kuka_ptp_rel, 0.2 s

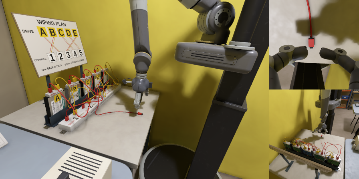R joints -37 54 -1 136 16 -11 93, 315 162 65, 2 -5 -100, 39 -92 6, 21, tips 0 -24 158, 30 125 157, 0 20 160, -30 122 159. Torso joints 863. Base. Camera -53 755 454, 52 -76 -39, -80 -59 8

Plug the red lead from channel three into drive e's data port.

PTP_REL {A1 0.06, A2 0.94, A3 0.14, A4 -0.50, A5 0.21, A6 -0.51, A7 0.11}
GRIP(20.4)
